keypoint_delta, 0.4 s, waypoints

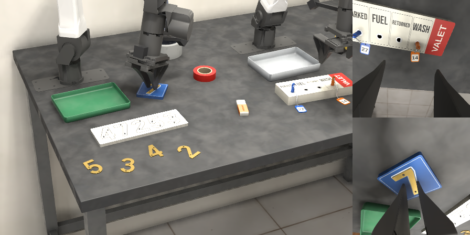R -53 727 1341, -16 97 -20, 85 3 -53, 18. L 404 636 1330, 5 100 -4, 94 -4 33, 75. Camera 1599, 1 52 85, 100 -1 0

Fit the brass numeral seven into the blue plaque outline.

R497468499491505531537505504
